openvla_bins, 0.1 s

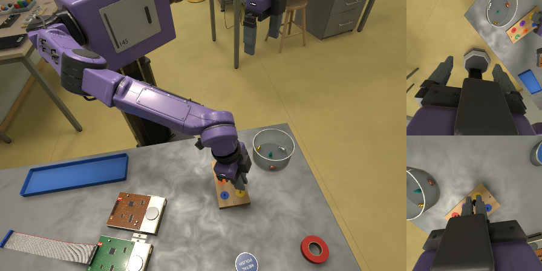R 103 131 637, 35 69 64, -42 72 -55, 11. L 157 -253 616, 10 64 76, -72 58 -39, 94. Camera 643, -10 -64 -76

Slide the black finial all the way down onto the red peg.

126 117 137 128 128 128 0 128 128 128 128 128 128 255
